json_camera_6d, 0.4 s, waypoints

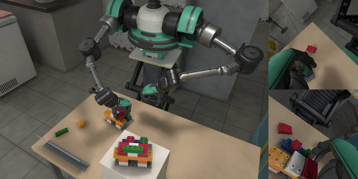R -68 126 997, 2 80 60, 59 -49 63, 44, tips 15 17 124, 24 76 125, 7 76 125, -10 41 59, -22 40 54. L 87 61 1004, 2 77 63, 81 36 -46, 55, tips 15 -12 124, 23 -81 125, 7 -82 126, -10 -40 66, -22 -39 59. Base. Camera 812, 0 -78 -63
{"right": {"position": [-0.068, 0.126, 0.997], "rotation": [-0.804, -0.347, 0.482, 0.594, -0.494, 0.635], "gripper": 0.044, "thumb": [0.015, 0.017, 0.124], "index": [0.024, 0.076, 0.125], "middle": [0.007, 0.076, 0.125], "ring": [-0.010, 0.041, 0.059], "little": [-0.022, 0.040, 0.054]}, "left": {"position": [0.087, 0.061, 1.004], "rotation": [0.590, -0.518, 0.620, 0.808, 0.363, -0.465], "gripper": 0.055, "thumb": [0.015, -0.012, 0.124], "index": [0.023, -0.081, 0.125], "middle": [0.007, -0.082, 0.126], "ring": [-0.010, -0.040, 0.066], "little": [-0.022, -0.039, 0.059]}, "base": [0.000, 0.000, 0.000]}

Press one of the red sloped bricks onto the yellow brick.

{"right": {"position": [-0.070, 0.129, 1.001], "rotation": [-0.802, -0.335, 0.494, 0.596, -0.496, 0.632], "gripper": 0.029, "thumb": [0.015, 0.023, 0.123], "index": [0.024, 0.073, 0.125], "middle": [0.006, 0.073, 0.124], "ring": [-0.010, 0.041, 0.059], "little": [-0.022, 0.041, 0.054]}, "left": {"position": [0.087, 0.061, 1.004], "rotation": [0.590, -0.518, 0.620, 0.808, 0.363, -0.465], "gripper": 0.055, "thumb": [0.015, -0.012, 0.124], "index": [0.023, -0.081, 0.125], "middle": [0.007, -0.082, 0.126], "ring": [-0.010, -0.041, 0.066], "little": [-0.021, -0.039, 0.060]}, "base": [0.000, 0.000, 0.000]}
